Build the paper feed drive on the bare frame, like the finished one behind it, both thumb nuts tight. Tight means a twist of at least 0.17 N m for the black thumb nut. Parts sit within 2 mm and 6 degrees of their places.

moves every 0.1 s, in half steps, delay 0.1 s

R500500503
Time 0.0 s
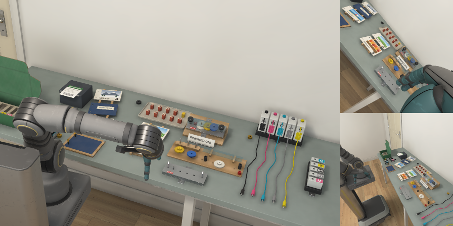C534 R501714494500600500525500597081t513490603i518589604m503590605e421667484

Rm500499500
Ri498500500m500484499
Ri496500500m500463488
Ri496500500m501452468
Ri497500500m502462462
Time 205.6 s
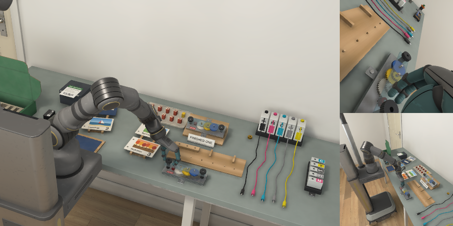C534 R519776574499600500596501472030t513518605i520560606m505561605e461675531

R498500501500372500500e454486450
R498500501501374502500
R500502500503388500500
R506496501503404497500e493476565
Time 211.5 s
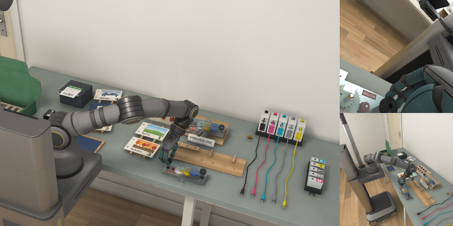C534 R518776575500600500431500428016t512524605i521554606m504552604e481699546

R507500499502452499500t501499500i500502500m500502500
R506500501502412499500t501498500i500503500m500503500e486470496
R504500502500384500500t501495500i500506500m500506500
R501500502500374500500t501496500m501507500
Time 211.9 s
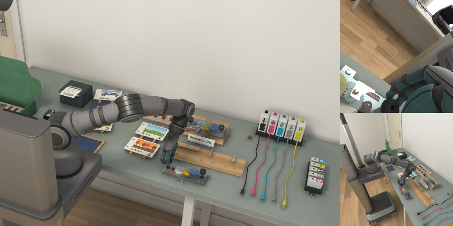C534 R519776574500600501460501409022t512521605i521556606m504556605e479695546

R501500502500372500500i499503499e465444469
R500498503500370500500m501501501
R498498501500372500500
R498498501500372500500e446446449
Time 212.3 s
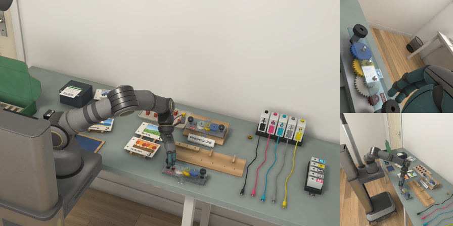C534 R519776574500600501538501407030t512518605i521560605m505561605e472684540

R498500501500372500500
R498500501500372500500e439458441
R498500501500372500500
R498500501500372500500e445474442
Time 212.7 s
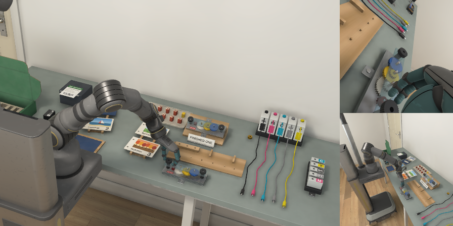C534 R519776574499600500593501462030t512518605i520560605m505560606e462676530

R498500501501372502500
R500500500501376502500
R502502499503392500500
R506498501503412497500
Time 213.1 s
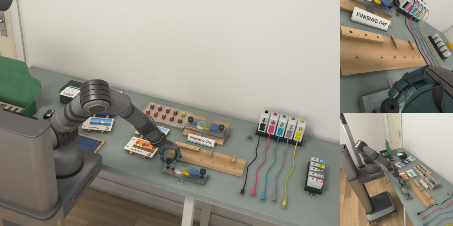C534 R518776574498600499592502539030t512518605i520560605m505560606e455672526

R505494503503426497500
R505492506502424499500
R503496503501406502500m500501500
R500500500500386503500
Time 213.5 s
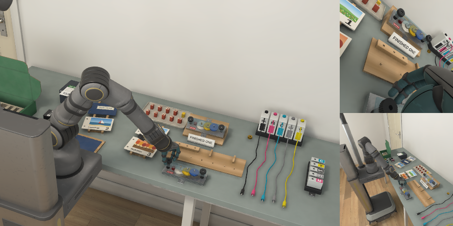C534 R519776575500600500567500574029t512518605i520560605m505560606e455670536

R499502498498376501500
R497502497498372501500
R497502500498372501500
R497500500498372501500
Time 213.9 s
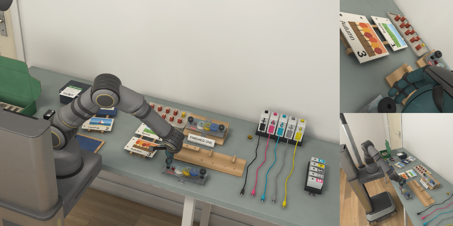C534 R519776574501600499490501599030t512518605i520560605m505560606e467680537

R498500501498372501500
R500500500498390501500
R500500500500430503500
hold
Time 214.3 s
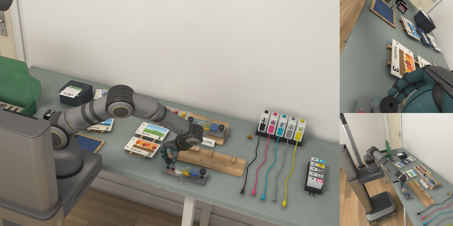C534 R519776574501600499430501571030t512518605i520560605m505560606e475688540

R498498501
hold
hold
Rt500506500i500497501m500495500
R498500501500504500500i500496501
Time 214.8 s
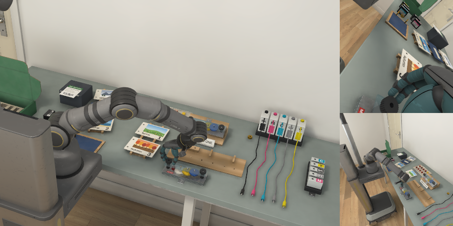C534 R519776574500600499421500561030t512518605i520560605m505560606e476690542

Rt500506500i500496500m500494500
R497500503500504500500t500505500i500493500m500494500
R497500503500504500500t500505500i500493500m500494500
R498500501500512500500t500502499i499499499m500499499
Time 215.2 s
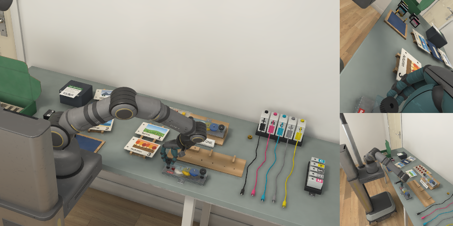C534 R518776574500600499422500563019t512523605i521555606m505554606e476690541

R498500501499546498500t501510497i499497498m500497498
R500500500499586498500t502517494i498495497m500494496
R498498501500616500500t503521492i499492497m499491496
R498498501502626499500t504520493
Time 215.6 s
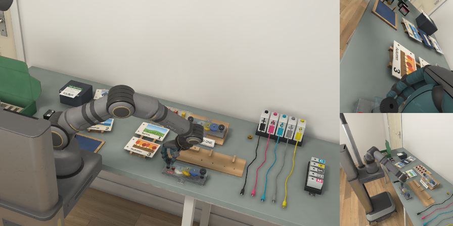C534 R518776574500600499447501585017t511525604i520554605m506553605e471683538

R498498501502630499500i499492498
R498498504500630500500
R498498504501630502500m500493497
R500498503501624502500
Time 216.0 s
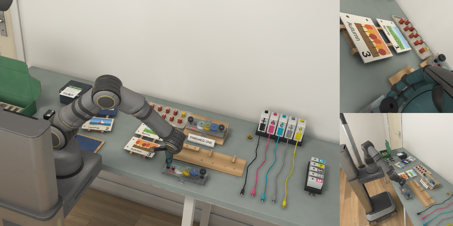C534 R518776574500600499524501597016t511524604i520554605m504552605e460673536

R500498503500602500500
R498498504500578500500
R497502503498562501500
R497502503498554501500
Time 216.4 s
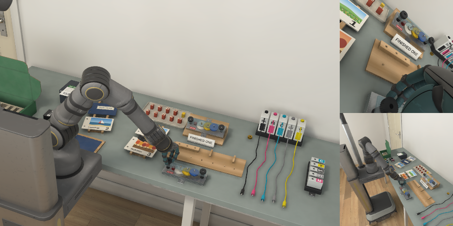C534 R518776574500600500572500569016t511524604i520554605m505552605e454670535

R498500504498560501500
R501496504500584497500e518538437
R502496506500608497500t505517494i498490497m500491497
R502498506500622497500e545526520
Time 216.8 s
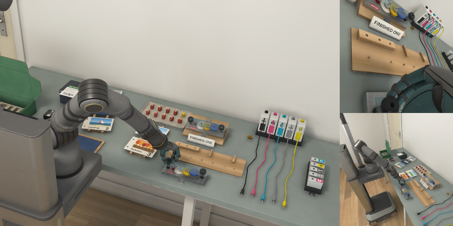C534 R518776574498600499593502536016t511526604i520555605m505554605e455674523

R502498506500628497500
R502498506502630499500e562532558
R501498504500630500500
R503498503500628500500e563548559
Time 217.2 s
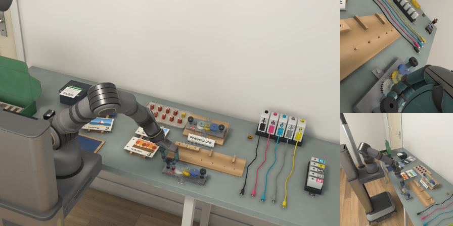C534 R518776574499600501587501451016t512525604i520554605m505552605e466680532

R503498503497628500500
R503498503497628500500
R503500503498630501500
R503500503500630500500e539560535
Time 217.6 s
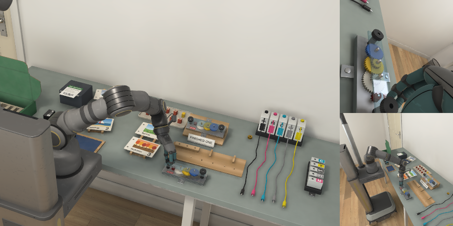C534 R518776574500600501536501407016t512524604i520554605m505552605e474687540

R503498503500630500500
R503498500500628500500t503520493m500494497
R503498500500616500500
R503498500500576500500
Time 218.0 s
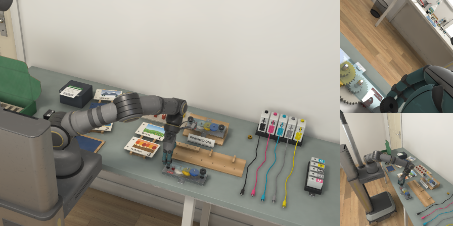C534 R518776575501600501450501413016t512525604i520554605m505552605e481699545

hold
R500498500500510500500
hold
hold
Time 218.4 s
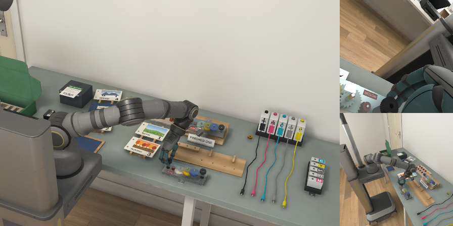C534 R518776575500600501431501428016t511525604i520554605m505553605e481700545

R503498500500498500500t503513497i499494499m500496499
Rt501503500i500499500m500499500
R503498500500496500500t500499500i500501500m500501500
R503498500500490500500t500499500i500501500m500501500
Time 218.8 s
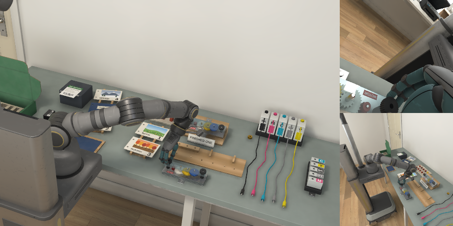C534 R518776575500600500431500427018t511524605i520555605m505553605e482700545

R503498500502452499500t500498499i500502499m500502499
R503498500500412497500t500498500i500502500m500502500e487470493
R500498500499384498500t501496500i500505500m500505500
R500498500499374498500m500505500
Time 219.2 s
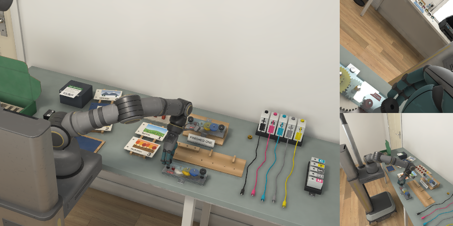C534 R518776574501600501460501408023t511522604i520557605m505556605e480698545

R501498502500372500500i500502500m501504500
R498500501500372500500t501499500e460444460
R498500501498372501500m501500500
R498500501500372500500
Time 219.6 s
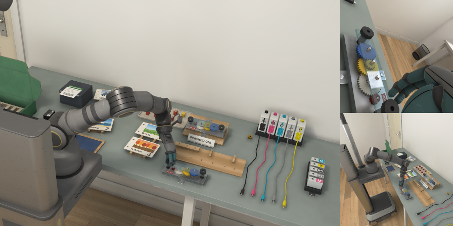C534 R519776574500600501547501411029t512519604i520560605m506561605e473686538

R498498501500372500500e444452440
R498498501500372500500
R498500501500372500500e440468435
R498500501500372500500
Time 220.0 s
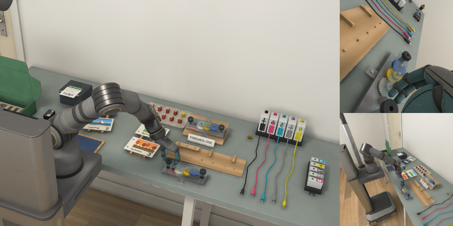C534 R519776574499600500596501472029t513519604i520560605m506560605e462678528

R500500500500372500500e449486446
R500500500501376502500
R497504500501398502500
R504500502502424499500e486460581
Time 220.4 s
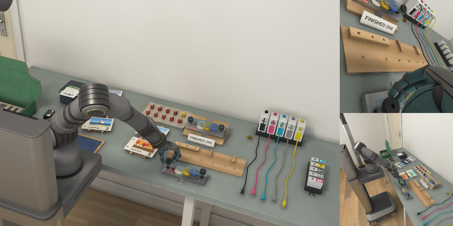C534 R518776574498600499589502545029t513519604i520560605m506560605e455674523

R508494504503442497500
R508492504503450497500m500501501
R504494502503446500500
R501498502500424500500
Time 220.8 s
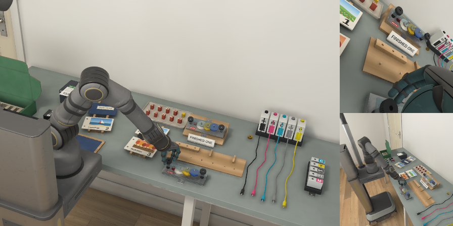C534 R518776575500600500571500570029t513519604i520560605m506560605e454670535

R501500502498398501500
R500500500498380501500
R499502498498372501500
R497502500498372501500
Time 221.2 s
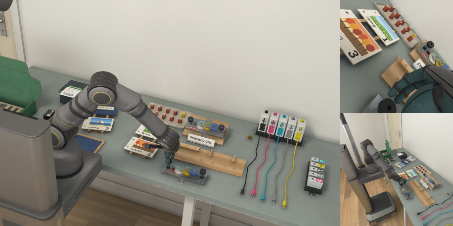C534 R519776575500600500506500600029t513519604i520560605m506560605e463676536

R497502500498372501500
R497500500498372501500
R500500500498380501500
R500498500498418501500
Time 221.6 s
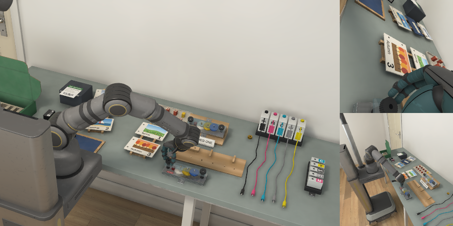C534 R518776574501600499433501574029t513519604i520560605m506560605e474687540

R500498500500460500500
R498498501500488500500
R498500501
hold
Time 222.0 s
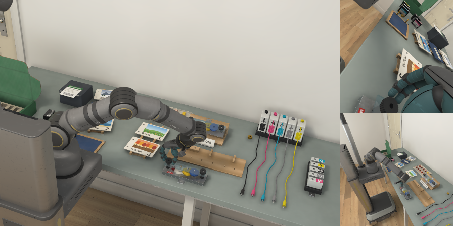C534 R518776574501600500421501561029t513519604i520560605m506560605e476690541

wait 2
R498498501500502500500t500505500i500495500m500495500
R498500501500504500500
Rm500495500
R500500500500504500500t500504500i500495500m500495500
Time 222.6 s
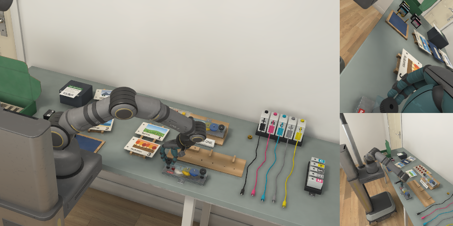C534 R518776574501600499421501562021t513522604i520556605m506556605e476690541

R500498500500504500500t500499500i500495500m500495500
R500500500500512500500t500503499i500498499m500498499
R500500500500546500500t501511497i499496499m499496498
R500500500500588500500t502519494i498493497m499493496
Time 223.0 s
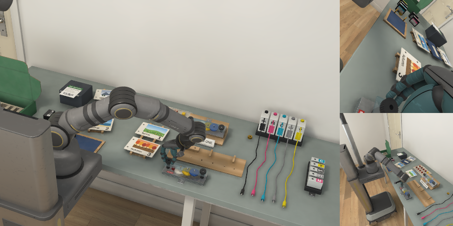C534 R518776574501600500423501564020t512522605i520554606m506554606e476689541

R500498500500616500500t503519494
R500498503500626500500t503519494i499491497m500491497
R500498503500628500500t503518494m500492497
R500498503500628500500
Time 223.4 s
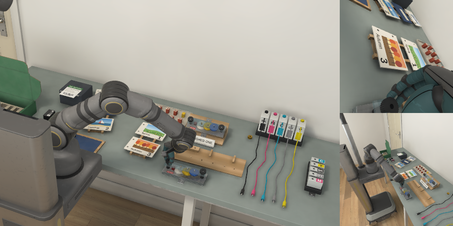C534 R518776574500600499485501599017t512524604i520554605m505553605e465678536

R501498502502628499500
R501498502502622499500
R500498500500596500500
R500500500498568501500
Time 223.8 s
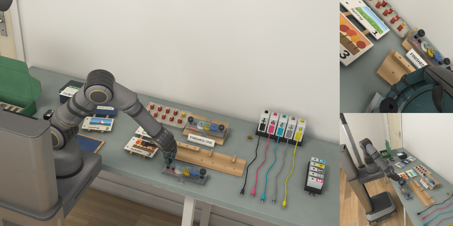C534 R518776574500600500558500581016t512524604i521553605m505552605e455670536

R500500503500548500500
R497504503498540501500e499514444
R497502503498538501500
R498498501500538500500
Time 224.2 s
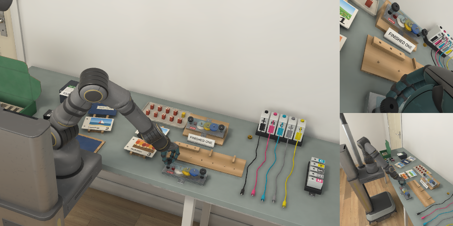C534 R518776574500600500579501561016t512524604i521553605m505553605e454670532

R501498502502554499500
R503498503502584499500
R503498503502610499500t505517495i498490497
R503498503499624498500e548518541
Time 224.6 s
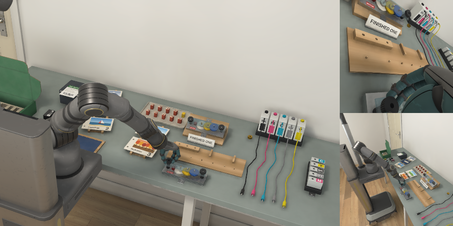C534 R518776574498600500595501531016t512525604i521554605m505554605e456675522

R503498503499628498500
R503500503499630498500e565536561
R503500503499630498500
R503500503499628498500
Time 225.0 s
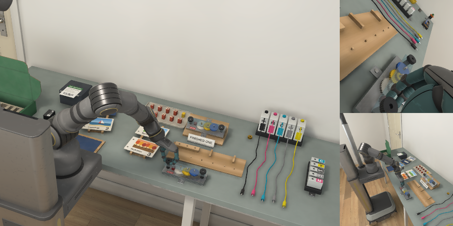C534 R518776574499600501589501455016t513524604i521554605m505553605e465679530

R503500503500628500500e557554557
R503500503500628500500
R503500500498628501500
R503500500497628500500
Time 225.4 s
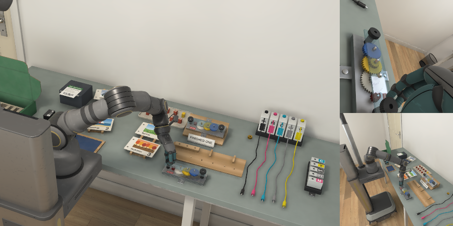C534 R518776574500600502530502405016t513524604i521554605m505552605e474688540

R503500500497630500500e533558525
R503500500499630498500
R503500500499604498500
R503500500499562498500
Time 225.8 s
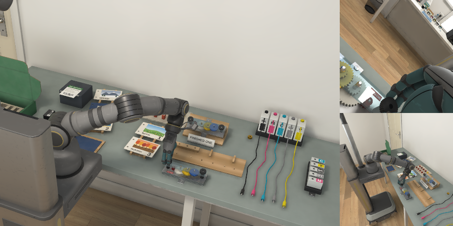C534 R518776574500600501445501417016t513524604i521554605m505552605e481699545

hold
Rt502519493
hold
R502500499500500500500
